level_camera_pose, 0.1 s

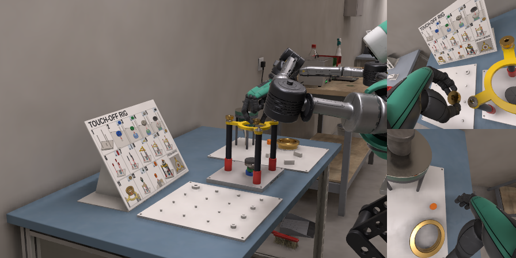R 399 464 2108, 15 95 -29, -43 33 84, 96, tips 15 -25 116, 21 119 116, 4 120 117, -12 120 114, -28 115 94. L 209 349 1566, 0 100 -1, 99 0 11, 23, tips 15 -28 124, 24 -67 125, 6 -66 125, -10 -42 56, -22 -41 52. Base. Camera 587, 0 24 97, 100 -1 0
R600616777515595471457533584096t500500500i500500500m500500500r500500500l500500500 L552587641500600499599500511023t500500500i500500500m500500500r500500500l500500500 B500500500

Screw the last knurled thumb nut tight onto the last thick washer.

Rt500499500l499501499 L555586647500600499598500519008t501487496i499506498m500506498l501501501
